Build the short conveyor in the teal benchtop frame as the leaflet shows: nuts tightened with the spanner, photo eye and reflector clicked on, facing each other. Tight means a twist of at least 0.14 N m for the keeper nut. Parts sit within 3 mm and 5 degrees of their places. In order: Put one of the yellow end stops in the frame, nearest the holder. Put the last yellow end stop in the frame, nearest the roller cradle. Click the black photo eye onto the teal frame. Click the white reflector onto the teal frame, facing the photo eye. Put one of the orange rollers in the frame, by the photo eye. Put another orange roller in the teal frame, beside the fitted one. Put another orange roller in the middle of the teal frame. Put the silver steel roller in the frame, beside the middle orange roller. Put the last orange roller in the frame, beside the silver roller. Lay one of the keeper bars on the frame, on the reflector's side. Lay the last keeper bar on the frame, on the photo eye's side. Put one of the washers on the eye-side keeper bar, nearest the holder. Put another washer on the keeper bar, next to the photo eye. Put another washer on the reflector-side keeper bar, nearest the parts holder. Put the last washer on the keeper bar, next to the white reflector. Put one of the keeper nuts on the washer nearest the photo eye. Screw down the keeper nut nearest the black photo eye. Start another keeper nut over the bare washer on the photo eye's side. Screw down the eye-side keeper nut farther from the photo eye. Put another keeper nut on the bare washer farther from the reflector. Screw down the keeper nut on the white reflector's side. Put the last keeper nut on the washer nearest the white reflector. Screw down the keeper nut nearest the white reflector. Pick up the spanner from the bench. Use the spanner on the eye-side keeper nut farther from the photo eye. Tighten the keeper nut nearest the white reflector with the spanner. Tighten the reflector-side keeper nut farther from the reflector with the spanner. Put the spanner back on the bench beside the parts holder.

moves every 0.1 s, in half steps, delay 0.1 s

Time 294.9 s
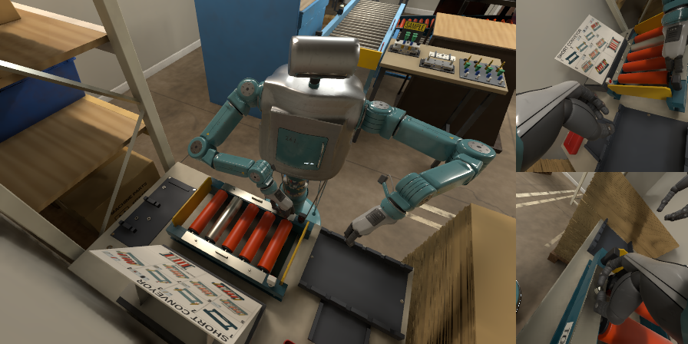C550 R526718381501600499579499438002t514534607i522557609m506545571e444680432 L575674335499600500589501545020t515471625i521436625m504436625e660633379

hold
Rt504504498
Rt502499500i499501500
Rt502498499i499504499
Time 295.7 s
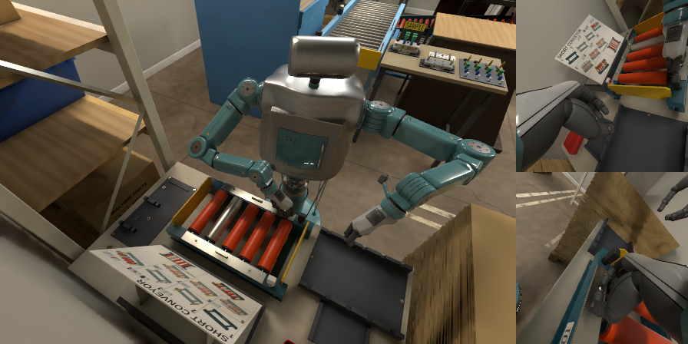C550 R526718382501600499579499438007t518531605i519562608m506545571e444680432 L575674335499600500589501545020t515471625i521436625m504436625e660633379

Rt490502500i508497500
Rt495503500i504496500
Rt500505499i499494499
Rt504507499i496493498
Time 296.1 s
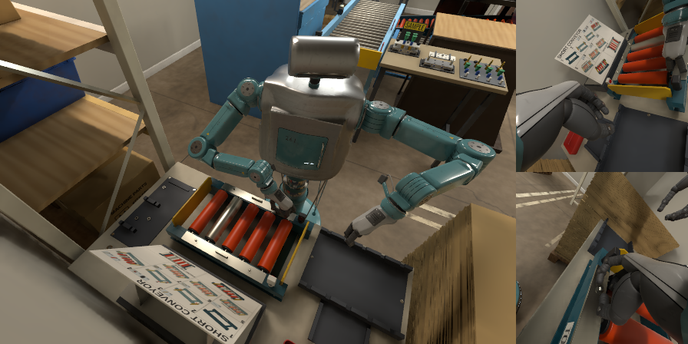C550 R526718382501600499579499438002t508534606i528558608m506545571e444680432 L575674335499600500589501545020t515471625i521436625m504436625e660633379

Rt505505499i496494498
hold
R500502500t505503499i497496498
Rt506503498
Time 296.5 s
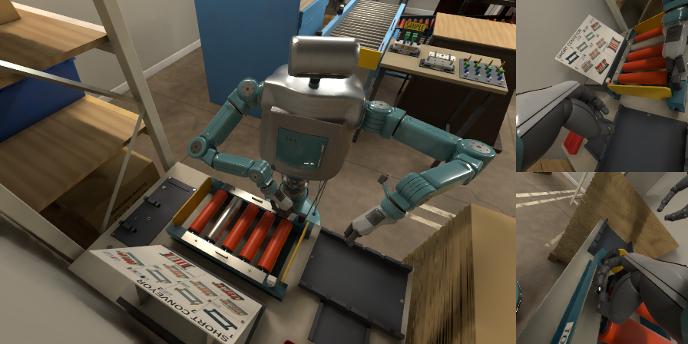C550 R526718382501600499579499438000t510536606i526556609m506545571e444680432 L575674335499600500589501545020t515471625i521436625m504436625e660633379

Rt506503498i496496497
Rt507503498i496496497
Ri496496497
Rt506504497i497495497
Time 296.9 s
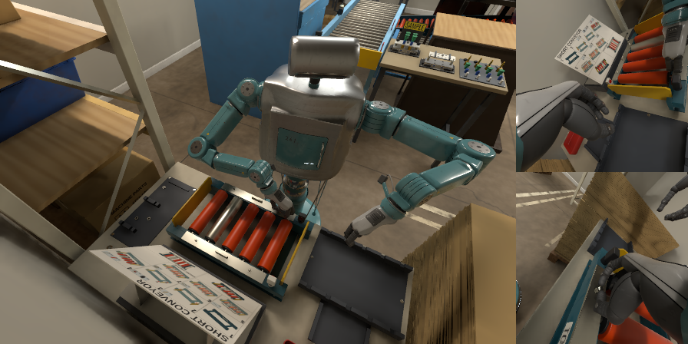C550 R526718381501600499579499438002t515535606i521557609m506545571e444680432 L575674335499600500589501545020t515471625i521436625m504436625e660633379

hold
Rt503499500i499500500
Ri499503500
Rt502497500i499505500
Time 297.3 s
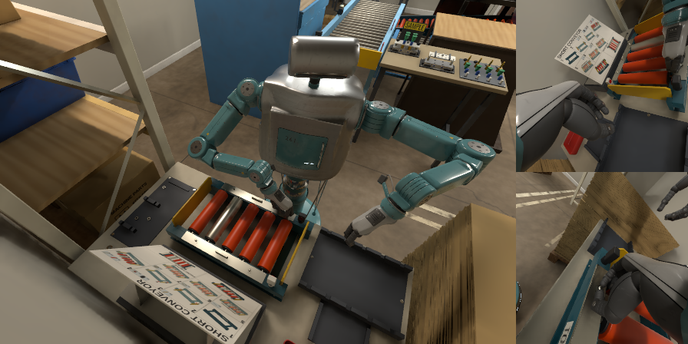C550 R525718381501600499579499438003t518534606i518558608m506545571e444680432 L575674335499600500589501545020t515471625i521436625m504436625e660633379

Rt500498499i501504499
Rt495499499i504502499
Rt491501500i509498500
Rt489502500i509496500
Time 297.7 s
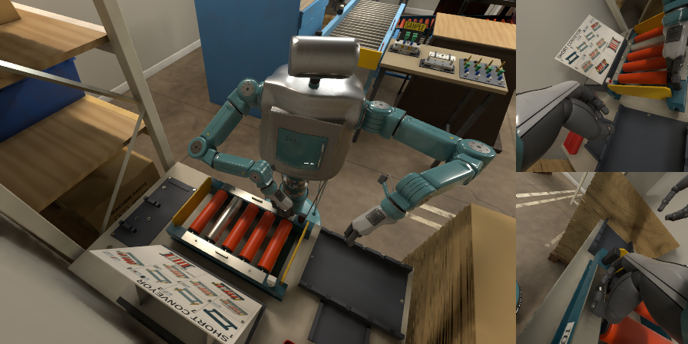C550 R526718382501600499579499438007t516532605i521562608m506545571e444680432 L575674335499600500589501545020t515471625i521436625m504436625e660633379

Rt493503500i506495500
Rt499504500i501495499
Rt503506499i497494498
Rt505506499i496493498
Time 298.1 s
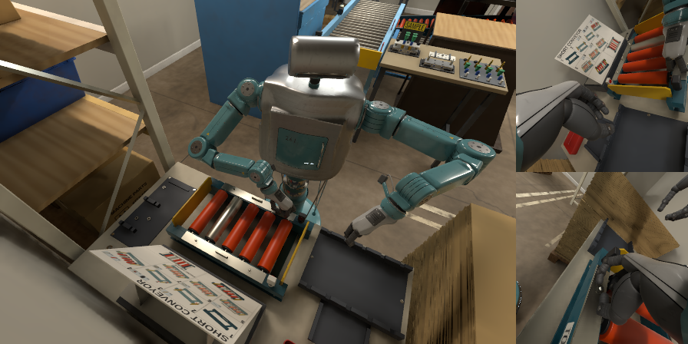C550 R526718382501600499579499438000t509535606i528556607m506545571e444680432 L575674335499600500589501545020t515471625i521436625m504436625e660633379

Ri496495499
Rt505504499
Rt505503498i496496498
Rt506503498i496496497
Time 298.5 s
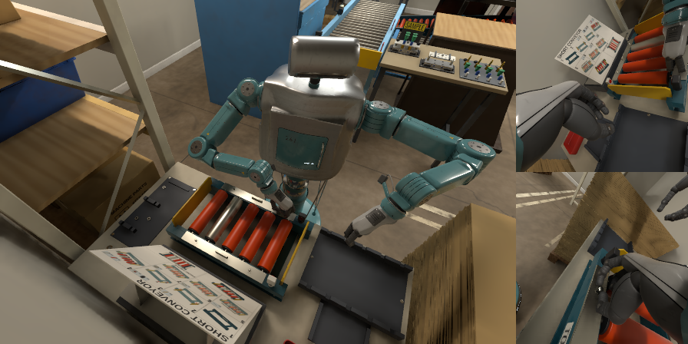C550 R526718382501600499579499438000t510536607i525556609m506545571e444680432 L575674335499600500589501545020t515471625i521436625m504436625e660633379

Rt506504497i496496497
Rt506504497i496496497
Rt506504497i497496497
hold
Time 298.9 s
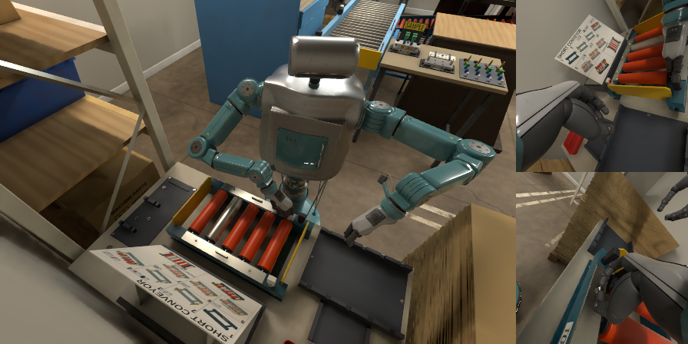C550 R526718381501600499579499438002t516534606i520557609m506545571e444680432 L575674335499600500589501545020t515471625i521436625m504436625e660633379

Rt504505498
Rt502499500i499501500
Rt502498500i499504500
Rt501497499
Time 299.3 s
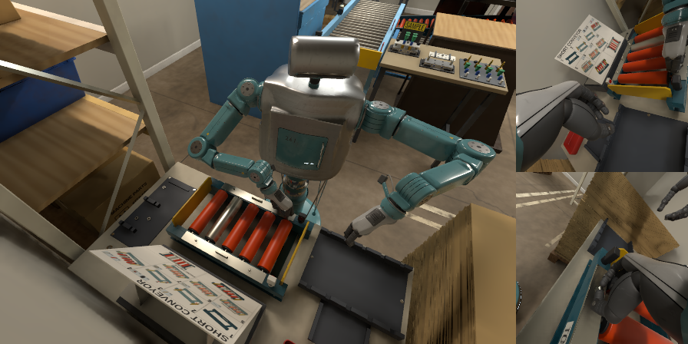C550 R526718381501600499579499438003t519534606i519558608m506545571e444680432 L575674335499600500589501545020t515471625i521436625m504436625e660633379

Rt497498499i502503499
Rt493500500i507500500
Rt490502501i510498500
Rt492503501i508496500
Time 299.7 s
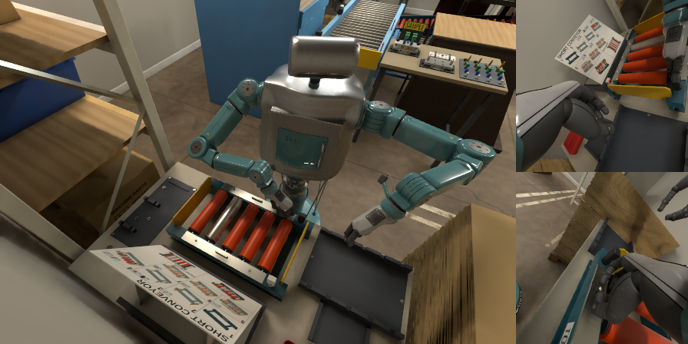C550 R526718382501600499579499438006t514532606i523561608m506545571e444680432 L575674335499600500589501545020t515471625i521436625m504436625e660633379

Rt496503500i503495499
Rt501505499i498494499
Rt504507498i496493498
Rt505505499i496495499
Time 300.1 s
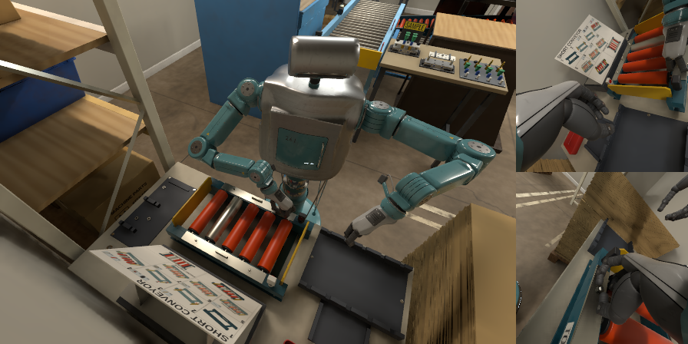C550 R526718382501600499579499438000t509536606i527555608m506545571e444680432 L575674335499600500589501545020t515471625i521436625m504436625e660633379

hold
Rt505504498
Rt505504498i496496497
Rt506504497i496496497
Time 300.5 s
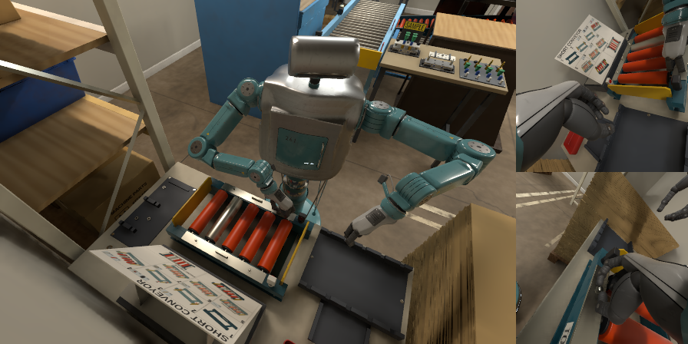C550 R526718381501600499579499438000t511535607i526556609m506545571e444680432 L575674335499600500589501545020t515471625i521436625m504436625e660633379

Rt506504497i495496497
Rt506504497
Rt505505497i497495497
Rt505505497
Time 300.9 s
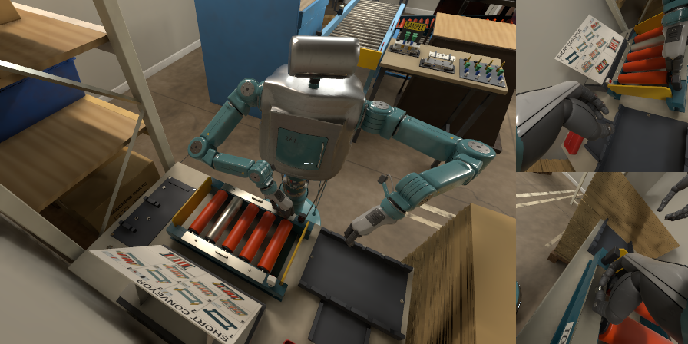C550 R526718381501600499579499438002t516534606i520557609m506545571e444680432 L575674335499600500589501545020t515471625i521436625m504436625e660633379

Rt503500499i499500499
Rt503498499i500503499
Ri500505499
Rt499498500i501504500
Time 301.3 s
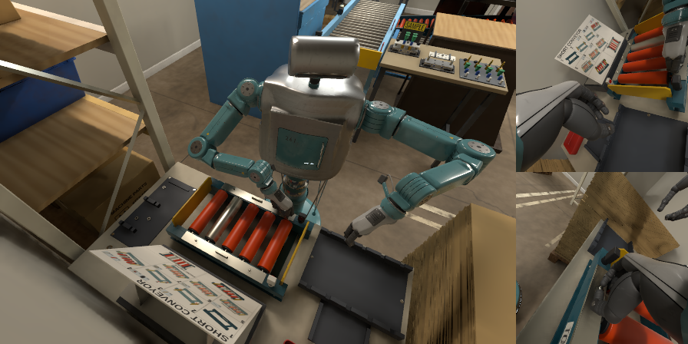C550 R526718382501600499579499438004t519533605i518559608m506545571e444680432 L575674335499600500589501545020t515471625i521436625m504436625e660633379

Rt494499500i505501500
Rt490501500i509498500
Rt490502500i509496500
Rt494503500i505496500
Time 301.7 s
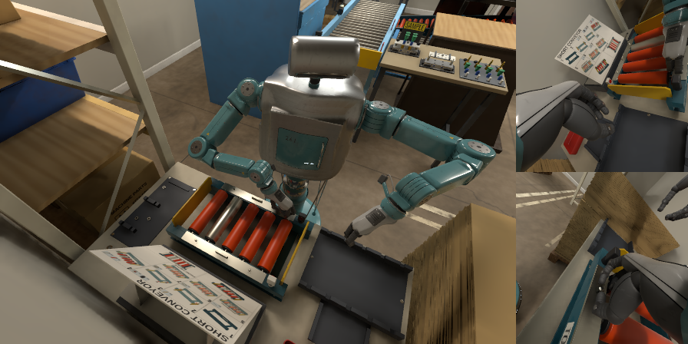C550 R526718382501600499579499438006t512532605i525561608m506545571e444680432 L575674335499600500589501545020t515471625i521436625m504436625e660633379

Rt499504500i499494499
Rt503506499i496493498
Rt505506499i496493498
Ri497496499
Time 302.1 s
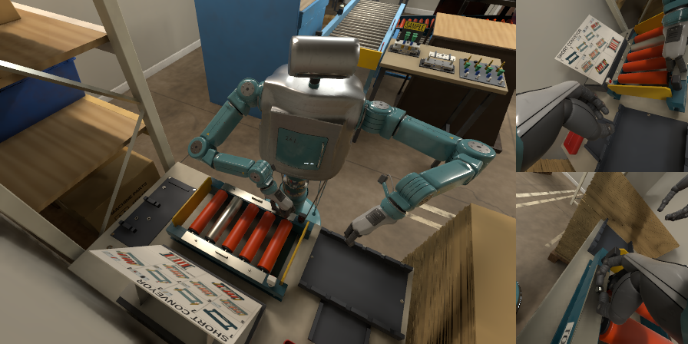C550 R526718382501600499579499438000t509536606i526555608m506545571e444680432 L575674335499600500589501545020t515471625i521436625m504436625e660633379

Rt505504499
Rt506503498i496496497
Ri496496497
Rt507503497i496496497
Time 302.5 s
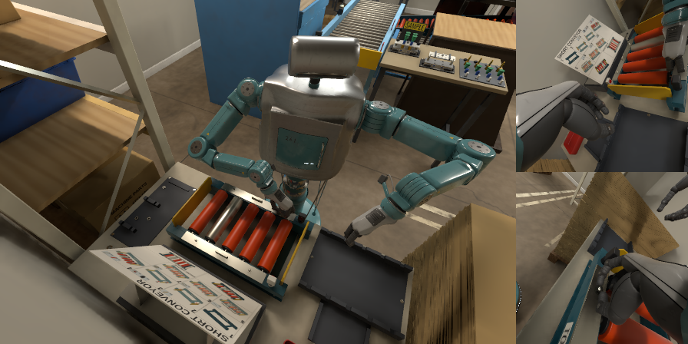C550 R526718381501600499579499438000t511535607i525556609m506545571e444680432 L575674335499600500589501545020t515471625i521436625m504436625e660633379

Rt507504497i496496497
Rt507504497
Rt507505497i498495497
R501502502
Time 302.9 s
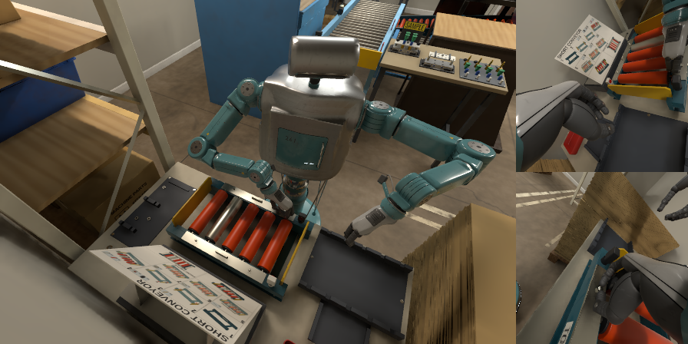C550 R525718381501600499579499438002t515534606i520558608m506545571e444680432 L575674335499600500589501545020t515471625i521436625m504436625e660633379

Rt505499499i499501499
Rt504498499i499504500
Rt501498499i500504500
Rt496499500i503502500
